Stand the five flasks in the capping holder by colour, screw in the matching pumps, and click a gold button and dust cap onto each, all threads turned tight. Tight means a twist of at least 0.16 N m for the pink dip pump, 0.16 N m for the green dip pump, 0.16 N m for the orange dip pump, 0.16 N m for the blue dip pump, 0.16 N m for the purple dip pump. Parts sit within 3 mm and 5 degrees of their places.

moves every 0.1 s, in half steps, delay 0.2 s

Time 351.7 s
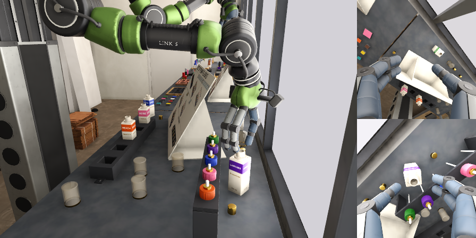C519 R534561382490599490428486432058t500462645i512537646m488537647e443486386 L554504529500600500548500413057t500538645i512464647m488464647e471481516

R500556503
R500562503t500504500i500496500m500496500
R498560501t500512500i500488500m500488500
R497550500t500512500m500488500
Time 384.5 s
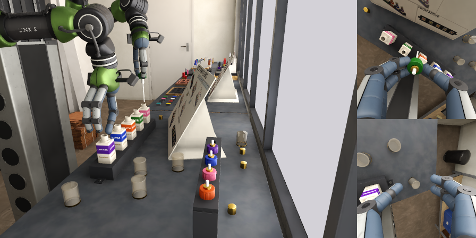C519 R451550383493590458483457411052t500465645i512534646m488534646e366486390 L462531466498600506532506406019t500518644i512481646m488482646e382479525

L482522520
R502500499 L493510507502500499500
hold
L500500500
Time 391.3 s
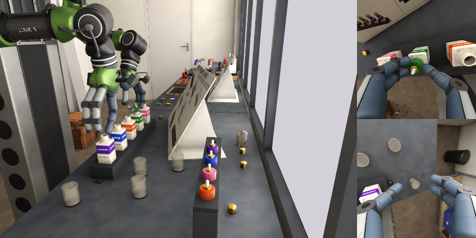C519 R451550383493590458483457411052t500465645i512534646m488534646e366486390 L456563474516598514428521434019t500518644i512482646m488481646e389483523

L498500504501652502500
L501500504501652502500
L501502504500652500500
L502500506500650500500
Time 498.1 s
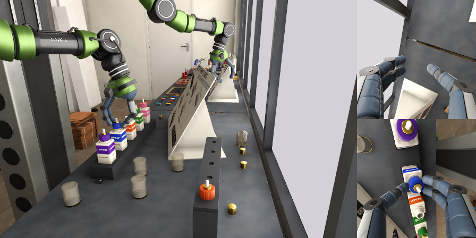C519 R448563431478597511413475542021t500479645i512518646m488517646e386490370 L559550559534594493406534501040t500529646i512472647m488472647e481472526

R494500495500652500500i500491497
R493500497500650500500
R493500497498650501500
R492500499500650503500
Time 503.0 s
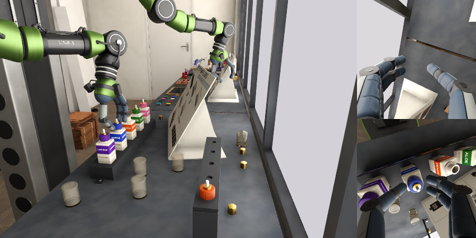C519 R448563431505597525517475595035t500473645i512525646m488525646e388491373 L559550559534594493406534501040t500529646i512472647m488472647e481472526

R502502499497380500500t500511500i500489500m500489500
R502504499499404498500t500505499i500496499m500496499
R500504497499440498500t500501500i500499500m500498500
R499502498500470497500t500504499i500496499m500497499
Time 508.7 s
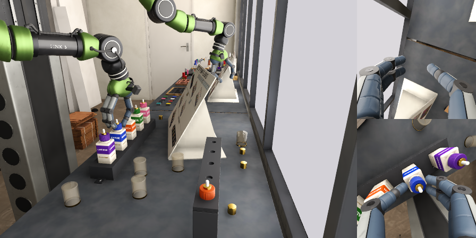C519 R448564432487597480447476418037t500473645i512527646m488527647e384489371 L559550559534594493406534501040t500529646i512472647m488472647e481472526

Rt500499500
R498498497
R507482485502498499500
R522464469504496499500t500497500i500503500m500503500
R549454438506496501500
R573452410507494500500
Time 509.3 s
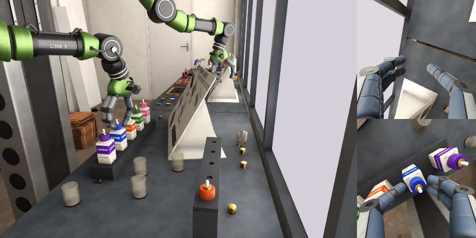C519 R449563431487597481448476418040t500471645i512528646m488528647e382489371 L559550559534594493406534501040t500529646i512472647m488472647e481472526

R591458383507492500500
R600464369508492497500
R601472360508492497500
R599476354506490495500
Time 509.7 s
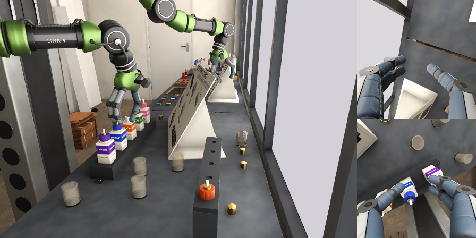C519 R463555413487598485451481415045t500469645i512531646m488530647e379490383 L559550559534594493406534501040t500529646i512472647m488472647e481472526

R597478351505490496500
R596478349504490495500
R595480348504490495500
R592482347504490495500
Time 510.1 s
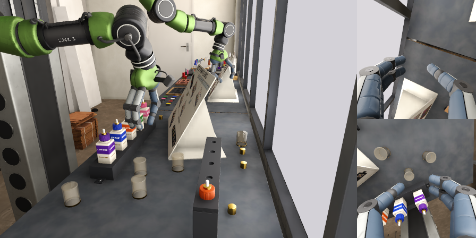C519 R478551392490599489455485412045t500468645i512531646m488531647e392493392 L559550559534594493406534501040t500529646i512472647m488472647e481472526

R592486347504490495500
R592492347504492495500
R589504354503492493500
R583516366501492494500
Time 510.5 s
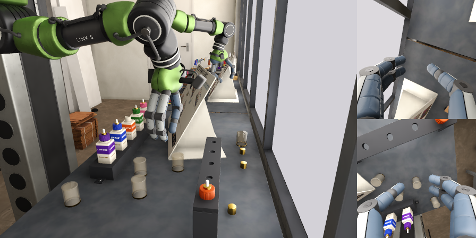C519 R494549367494599492459490409045t500468645i512531646m488531647e413494387 L559550559534594493406534501040t500529646i512472647m488472647e481472526

R562528398502492496500
R541536431
R519530464
R507516485
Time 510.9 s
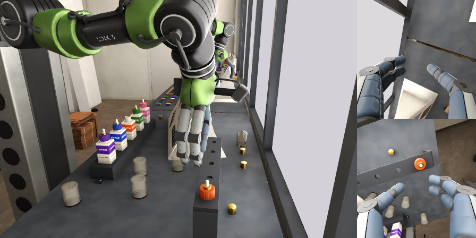C519 R507552346496600493463493407045t500468645i512531646m488531647e429490376 L559550559534594493406534501040t500529646i512472647m488472647e481472525

hold
R498500501499500498500
hold
hold
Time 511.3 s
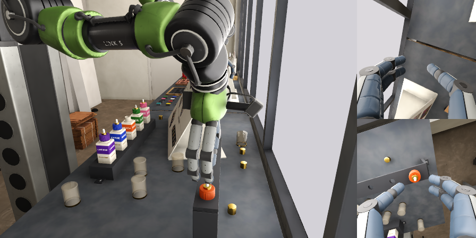C519 R509555343497600493464493407045t500468645i512531646m488531647e430489375 L559550559534594493406534501040t500529646i512472647m488472647e481472525

R500524500
R503546500502498499500t500504500i500497500m500496500
R501562502t500511500i500489500m500488500
R500560500t500511500i500489500m500488500
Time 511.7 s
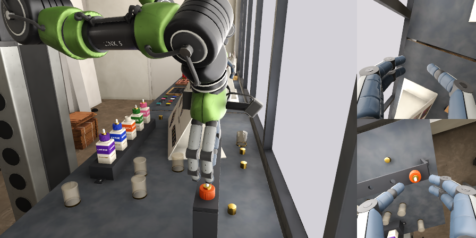C519 R509557344497600493464493407045t500469645i512531646m488530647e431489375 L559550559534594493406534501040t500529646i512472647m488472647e481472525

R498542501t500510500i500489500m500493500
Rt500504500i500496500m500495499
R497506500499500498500t500501500i500496500m500499500
R497502500t500503499i500497499m500495499
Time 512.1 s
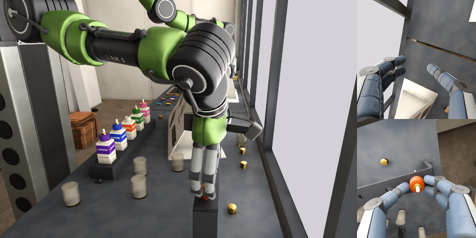C519 R510566344497600494464493407023t500480645i512520646m488520647e433488374 L559550559534594493406534501040t500529646i512472647m488472647e481472525

Rt500509497i500493498m500491497
Rt500513495i500491497m500488496
R497486500
R497460500i500491497
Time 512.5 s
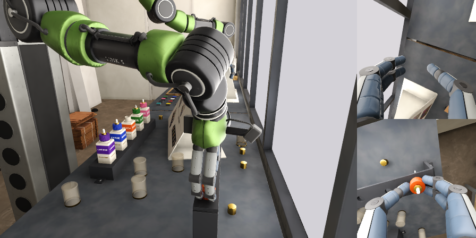C519 R510566344498600494464493407020t500481645i512518646m488518646e432489374 L559550559534594493406534501040t500529646i512472647m488472647e481472526

R499428498
R499400498
R496390501
R495398504
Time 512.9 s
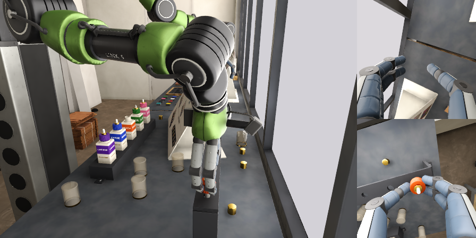C519 R510559344498600493464493407019t500482644i512518646m488518646e431489375 L559550559534594493406534501040t500529646i512472647m488472647e481472525

R488418521498496501500
R476436549497492502500
R459452586492488503500
R442460618491484504500
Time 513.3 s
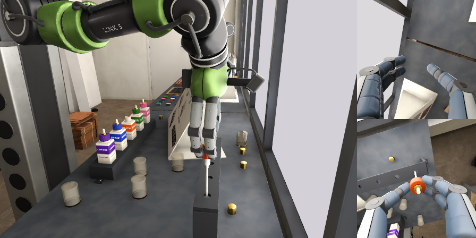C519 R509543346498600493465493406019t500482644i512518646m488518646e428490377 L559550559534594493406534501040t500529646i512472647m488472647e481472526

R431464641491480504500
R424466648491476504500
R421468651494472505500
R420470649495470504500
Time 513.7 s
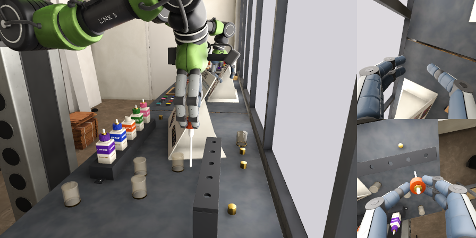C519 R499535369497599486477486404019t500482644i512518646m488518646e415493387 L559550559534594493406534501040t500529646i512472647m488472647e481472525

R417472649498468504500
R416474647498466504500
R413476646501464504500
R412480648504462505500
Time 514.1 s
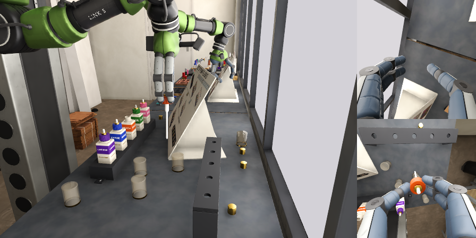C519 R487531391498598482492482402019t500482644i512518646m488518646e402494391 L559550559534594493406534501040t500529646i512472647m488472647e481472526

R412482648505462504500
R411486646508462504500
R411492646510460503500
R411502646511460502500
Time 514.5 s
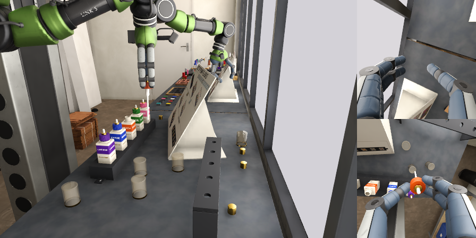C519 R471527419500598482516483403019t500482644i512518646m488518646e395493387 L559550559534594493406534501040t500529646i512472647m488472647e481472526

R415514642513462501500
R420528635516464501500
R435540611516470501500
R455548577513476501500
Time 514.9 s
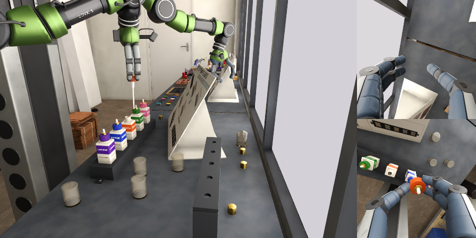C519 R458529443503599488538488408019t500482644i512518646m488518646e395493383 L559550559534594493406534501040t500529646i512472647m488472647e481472525

R474542543510484500500
R488528518
R495512506
hold
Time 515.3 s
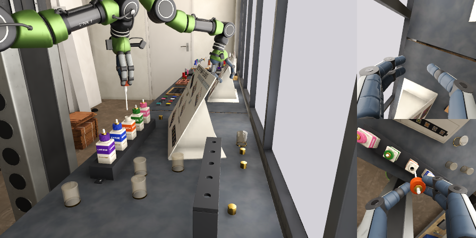C519 R452535453504600493547492412019t500482644i512518646m488518646e396493382 L559550559534594493406534501040t500529646i512472647m488472647e481472525

Ri500490496m500489496
hold
R499502498
R499518498500500497500
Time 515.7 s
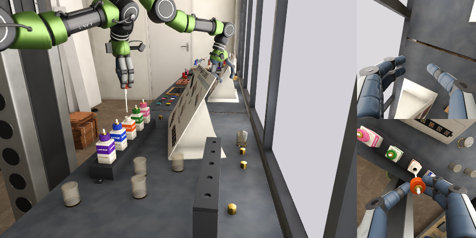C519 R452536453504600495548493413019t500482644i512518646m488518646e396493382 L559550559534594493406534501040t500529646i512472647m488472647e481472525

R497540500
R496564498500500497500
R496582498500500497500
R496590498
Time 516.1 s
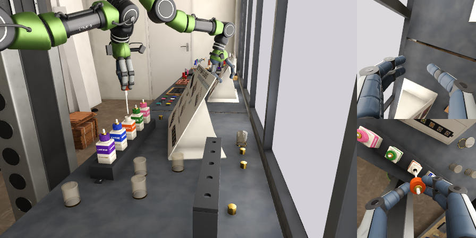C519 R452541453505600495548493413019t500482644i512518646m488518646e396493381 L559550559534594493406534501040t500529646i512472647m488472647e481472525

R497592500
R499578498
R499560498
R498534497
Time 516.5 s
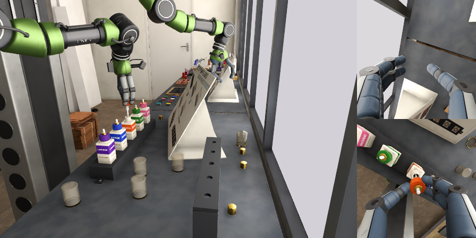C519 R452555453506600494548492413019t500482644i512518646m488518646e395493381 L559550559534594493406534501040t500529646i512472647m488472647e481472525

hold
hold
hold
hold
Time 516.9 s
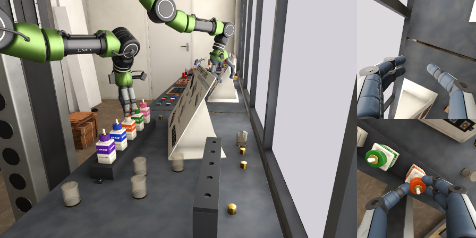C519 R452561453506600495548492413019t500482644i512518646m488518646e396493381 L559550559534594493406534501040t500529646i512472647m488472647e481472525

R497504500
R496508498501500502500
R496510498
R499510498501502502500
R499508498500518500500
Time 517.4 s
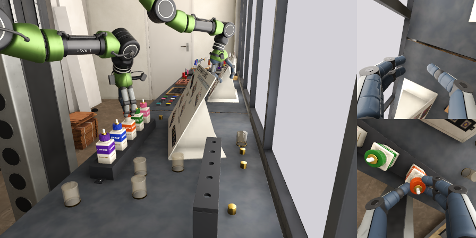C519 R452562453505600495548493413019t500482644i512518646m488518646e396493381 L559550559534594493406534501040t500529646i512472647m488472647e481472525

R499504498500540500500
R499502498500568500500
R499500498500590500500
R502500499502602499500
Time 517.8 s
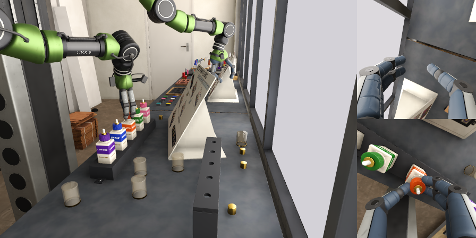C519 R452563453504600494536493407019t500482644i512518646m488518646e394493379 L559550559534594493406534501040t500529646i512472647m488472647e481472525

R502500499502604499500
R500500500502592499500
R500500500500574497500
R500500500500546497500
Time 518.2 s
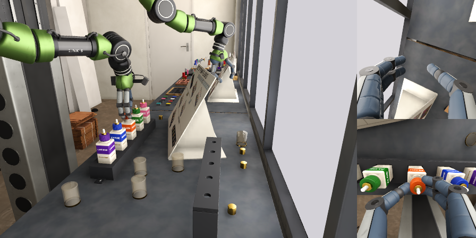C519 R452563453500600493480493402019t500482644i512517646m488518646e392492375 L559550559534594493406534501040t500529646i512472647m488472647e481472526

R499500498502524499500
R497500500
hold
hold
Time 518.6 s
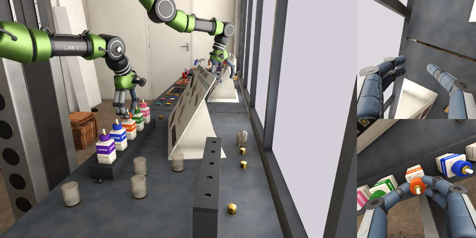C519 R452563453499600493454493411019t500482644i512518646m488518646e392492374 L559550559534594493406534501040t500529646i512472647m488472647e481472526

hold
R499500498499498498500t500506499i500495499m500494499
R497500500497492500500t500500501i500499500m500499500
R497498500496470501500t500499500i500501500m500501500
R497496500491444504500t500498500i500503500m500503500
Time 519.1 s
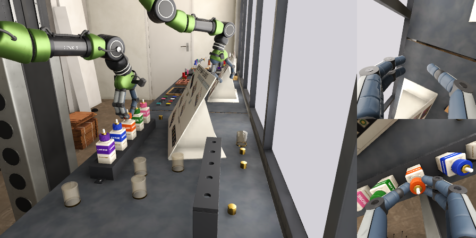C519 R452563453499600493455493411020t500481645i512518646m488518646e393492374 L559550559534594493406534501040t500529646i512472647m488472647e481472526

R494494499486410505500t500497499i500504499m500504499
R494492502481384504500t500496500i500504500m500504500
R492492503478368501500t500497499i500502500m500503500
R491494501479360498500t500498500i500502500m500503500
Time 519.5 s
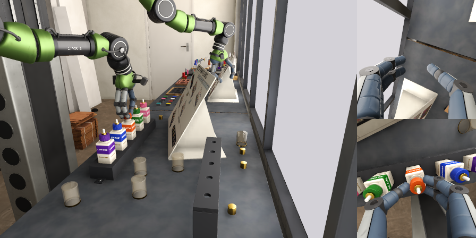C519 R452562453502599485497485401028t500478645i512522646m488522646e395493378 L559550559534594493406534501040t500529646i512472647m488472647e481472526

R492496499485358496500t500498500i500502500m500502500
R493496497493358497500t500498501i500502501
R494498495497358500500t500498501
R494498495498358501500
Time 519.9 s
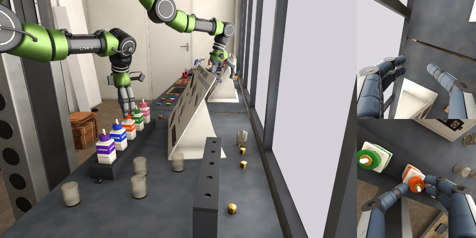C519 R451562453516597482561476425032t500475645i512524646m488525646e399494383 L559550559534594493406534501040t500529646i512472647m488472647e481472525

R495500494498358501500
R497502492498360501500t500504500i500496500m500497500
R498504494498378501500t500505500i500495500m500496500
R496504495498406501500t500505500i500495500
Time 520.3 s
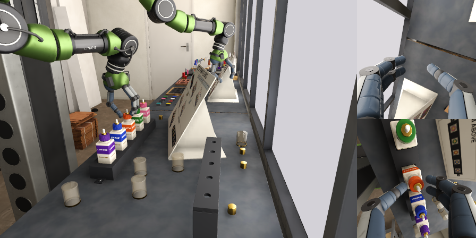C519 R451561452525597499597475494034t500474645i512525647m488525646e401494385 L559550559534594493406534501040t500529646i512472647m488472647e481472525

R497504500498464501500t500505500i500495500m500496500
R496502501500522500500t500504500i500496500m500496500
R498500504500578500500t500500499i500499500m500496500
R498500504500612500500t500503499i500497499m500499500
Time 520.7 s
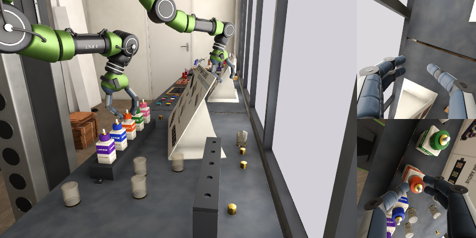C519 R451562452523597509590476535023t500480646i512519647m488520646e402494386 L559550559534594493406534501040t500529646i512472647m488472647e481472525

R499500506500630500500t500509497i500493497m500495498
R498502504502638499500t500515495i500490496m500492497
R498500504503640500500i500490497m500490497
R500500503503640500500
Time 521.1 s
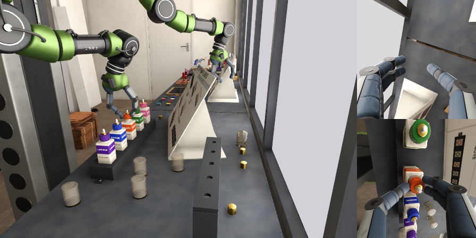C519 R451562453524597494595475479021t500481645i512518646m488519646e401494385 L559550559534594493406534501040t500529646i512472647m488472647e481472525

R501500502503640500500i500490497m500490497
R503500500502640499500
R503500500502640499500
R503500500502636499500
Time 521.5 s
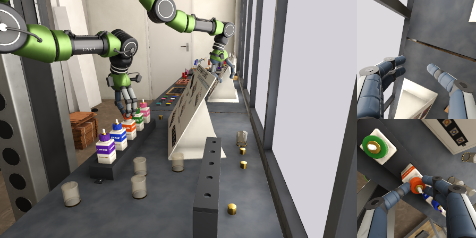C519 R452563453512597479550475417020t500482645i512518646m488519646e400494383 L559550559534594493406534501040t500529646i512472647m488472647e481472525

R502500499502618499500
R500500500502596499500
R499498498502560499500
hold
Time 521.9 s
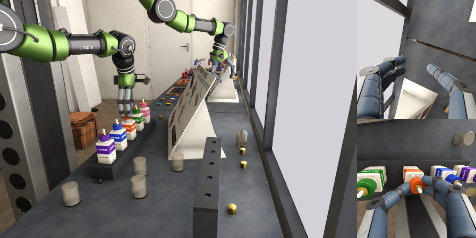C519 R452563453493597476474475407020t500482645i512518646m488519646e399493382 L559550559534594493406534501040t500529646i512472647m488472647e481472525

hold
R497500500
hold
hold
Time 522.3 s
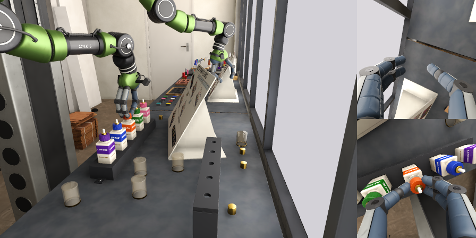C519 R452563453491597478462476411020t500482645i512518646m488519646e399493381 L559550559534594493406534501040t500529646i512472647m488472647e481472525

R497498500500498500500t500506498i500495498m500495498
R497498500500492500500t500499500i500499500m500499500
R496498498500472500500t500498500i500501500m500502500
R494496499500446500500t500498500i500503500m500503500
R493496497500414500500t500497500i500504500m500504500
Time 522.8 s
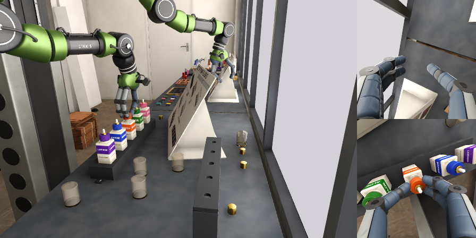C519 R452563453491597478464476410022t500480645i512518646m488520647e399493382 L559550559534594493406534501040t500529646i512472647m488472647e481472525

R492494499500388500500t500495500i500506500m500505500
R492496499500370500500t500495500m500503500
R492496499500364500500
R493498497501362502500
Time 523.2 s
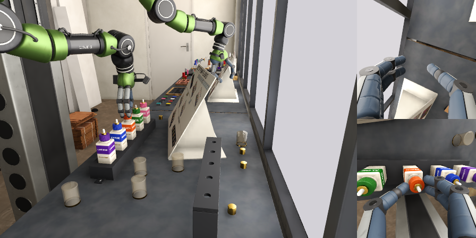C519 R451562453506597476521475406033t500475645i512524647m488525647e399493382 L559550559534594493406534501040t500529646i512472647m488472647e481472525

R495498496501362502500
R495500496501360502500
R496500495500360500500
R495500494498362501500
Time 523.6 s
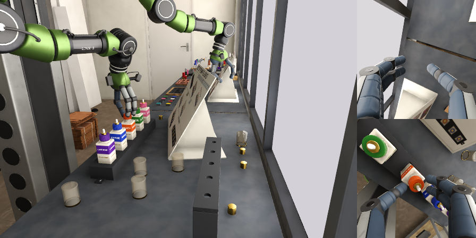C519 R451562453520597485577475442035t500474645i512525647m488525647e400494384 L559550559534594493406534501040t500529646i512472647m488472647e481472525

R497500492498366501500t500503500i500496500m500496500
R496502495498382501500t500504500i500495500m500495500
R498504497498410501500i500495500m500495500
R496504498498464501500t500504501i500495500m500495500
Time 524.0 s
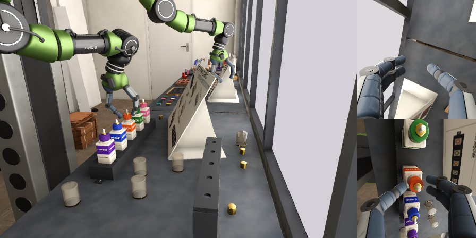C519 R451562452524597506594475522030t500476645i512523647m488522647e401494385 L559550559534594493406534501040t500529646i512472647m488472647e481472525

R497502500500522500500t500504501i500495500m500496500
R497500502500576500500t500504500
R498500504500612500500t500503499i500498499
R498500504500632500500t500508497i500495498m500493498
